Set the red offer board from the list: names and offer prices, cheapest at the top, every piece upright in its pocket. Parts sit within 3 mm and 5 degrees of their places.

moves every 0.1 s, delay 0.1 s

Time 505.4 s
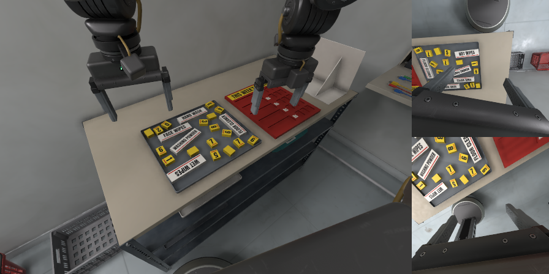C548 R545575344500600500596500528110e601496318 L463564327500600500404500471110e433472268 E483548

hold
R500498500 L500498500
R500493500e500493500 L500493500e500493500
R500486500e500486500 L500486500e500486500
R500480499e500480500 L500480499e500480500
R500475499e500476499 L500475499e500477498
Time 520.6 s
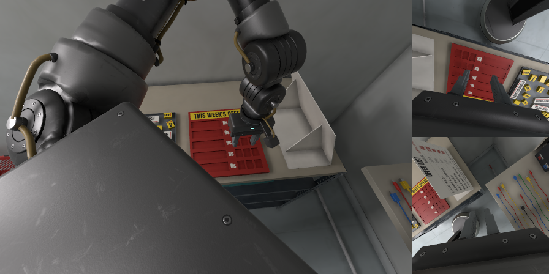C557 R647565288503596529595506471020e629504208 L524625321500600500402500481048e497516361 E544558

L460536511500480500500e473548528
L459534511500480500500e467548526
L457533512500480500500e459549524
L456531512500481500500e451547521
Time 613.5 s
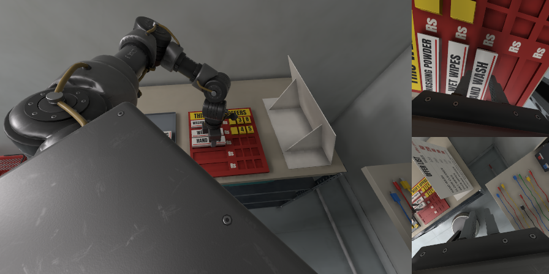C557 R647565288503596529596506471020e629503208 L506671352500600500508500400039e459571375 E544558

hold
hold
hold
hold
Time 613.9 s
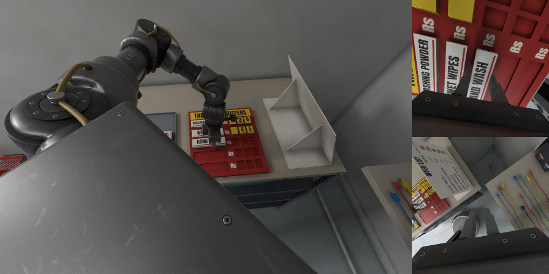C557 R647565288503596529595506471020e628503208 L506672352501600500508500400039e459571375 E544558

L499501500500499500500
L500503500
L500505500
L500505500
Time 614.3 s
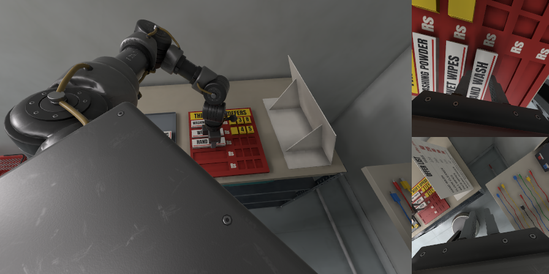C557 R647565288503596529595506471020e629503208 L506673352501600500509500400039e459572374 E544558

L500505500
L500505500
hold
hold
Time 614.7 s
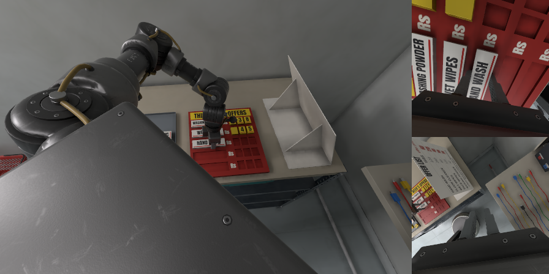C557 R647565288503596529595506471020e629503208 L506675352501600500509500400039e459573374 E544558

hold
L500501500500500500510
L500501499500500500508
hold
L500500500
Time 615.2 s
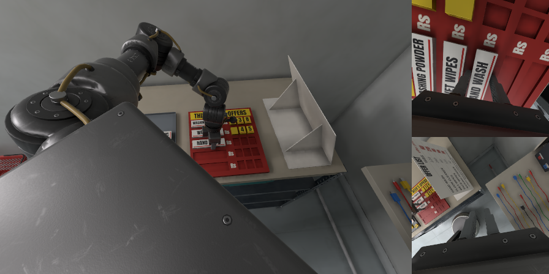C557 R647565288503596529596506471020e629503208 L506675352501600500509500400049e459573374 E544558

L500498500e502495501
L500490500
L497481499
L486476498500499500500
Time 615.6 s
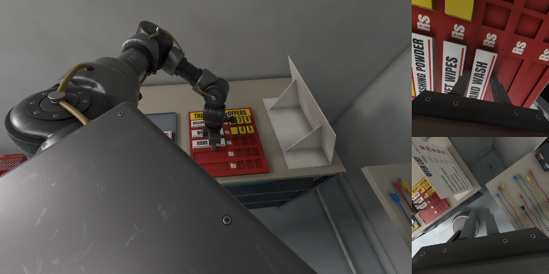C557 R647565288503596529596506471020e629503208 L506673352501600500509500400047e459570375 E544558

L473477495500498500500
L459483492500497500500
L451489489500497500500
L448495487500497500500
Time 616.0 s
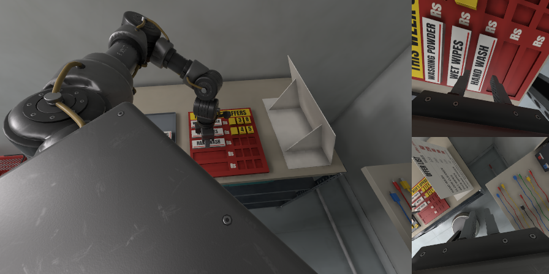C557 R647565288503596529595506471020e629504208 L494665350501600500512500401047e445566375 E544558

L447497485500497501500
L448499483500497501500
L449500482500497500500
L449500480499497500500
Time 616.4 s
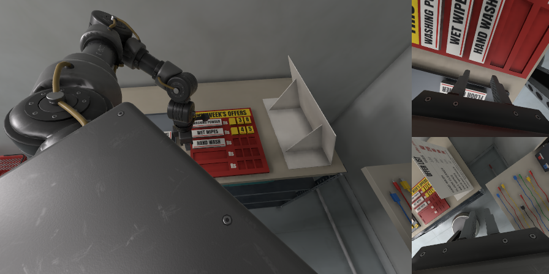C557 R647565288503596529596506471020e629504208 L474664344500600501516501401047e425565371 E544558

L450500479
L450500477500497500500
L451500475500497500500
L453501473500497500500
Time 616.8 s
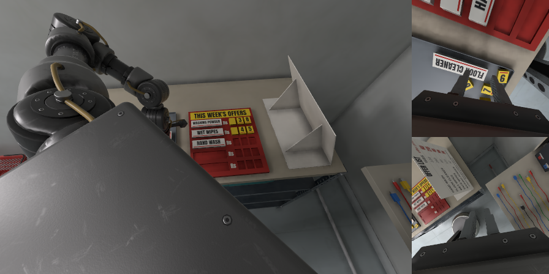C557 R647565288503596529596506471020e629504208 L454664336501600501520500402047e404562362 E544558

L455503472500497500500
L459506474
L465509477499498500500
L474512483499498500500
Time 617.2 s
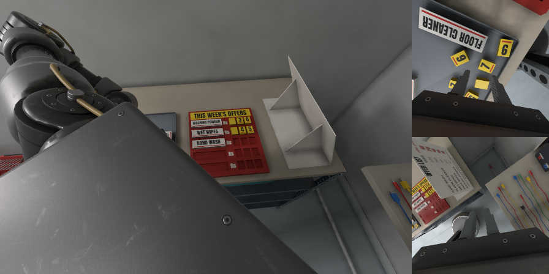C557 R647565288503596529596506471020e629504208 L436666325500600501523501403047e391557352 E544558

L484513490
L492512495
L497509498
hold
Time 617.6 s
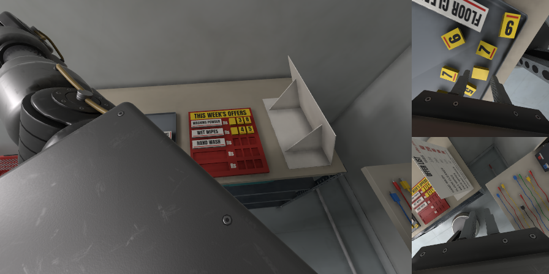C557 R647565288503596529596506471020e629503208 L430671321500600500524500403047e390557351 E544558

hold
hold
L499503499
L497505499
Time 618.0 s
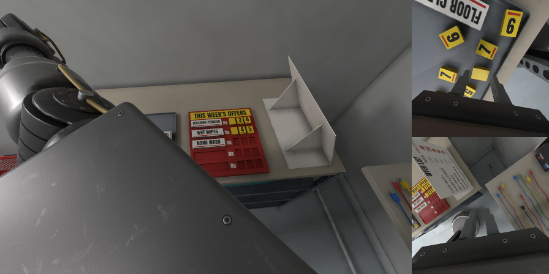C557 R647565288503596529595506471020e629504208 L430671321500600500524500403047e390558351 E544558

L497507499
L499507500
L500509500
L500510500
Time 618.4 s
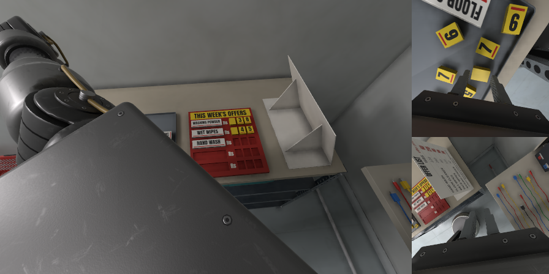C557 R647565288503596529596506471020e629503208 L429675321500600500524500403047e391560352 E544558

L500508500
L500504500
hold
hold
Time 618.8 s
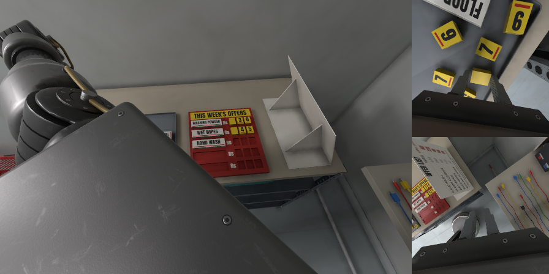C557 R647565288503596529596506471020e629503208 L429677321500600500524500403047e392561353 E544558

L500500500
L500500500500500500485
hold
hold
hold
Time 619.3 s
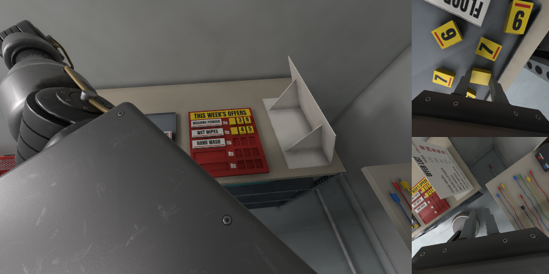C557 R647565288503596529596506471020e629503208 L429677321500600500524500403039e392561353 E544558

hold
L500500500500500500492
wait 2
L500490500
L502480500
L512473505
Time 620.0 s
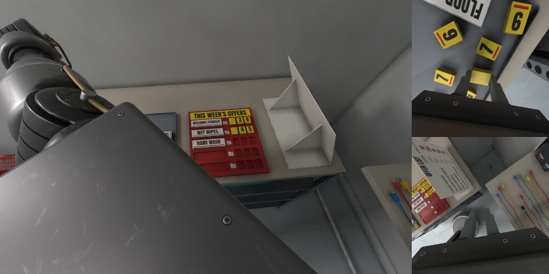C557 R647565288503596529596506471020e629503208 L429673321500600500524500403039e390559351 E544558

L524473511500501500500
L538479519500502500500
L547487524500503501500
L552494526
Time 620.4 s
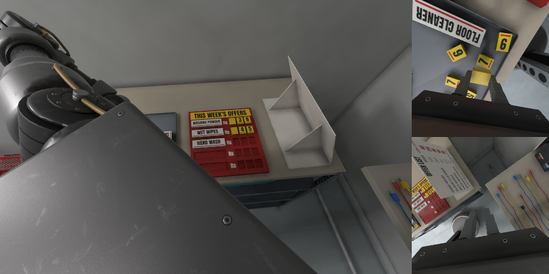C557 R647565288503596529595506471020e629504208 L443665328501600500522499402039e396560356 E544558

L554497526501502501500
L554499524501503501500
L555500522
L556500521500503500500
